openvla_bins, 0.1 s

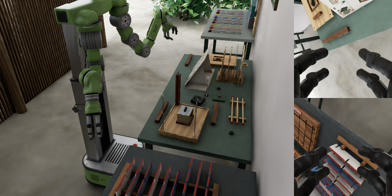R -223 163 1131, 12 99 -4, -10 5 99, 46, tips 18 -31 146, 18 31 147, -18 31 147, -18 -31 147. L 214 -528 2181, 45 47 76, -58 80 -15, 46, tips 19 31 147, 18 -31 147, -18 -31 147, -18 31 147. Base. Camera 1085, -4 -84 -54

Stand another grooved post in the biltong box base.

128 129 128 128 128 128 93 128 128 128 128 128 128 128 128 128 128 128 128 128 128 127 129 128 128 94 128 128 128 128 128 128 128 128 128 128 128 128 123 138 128
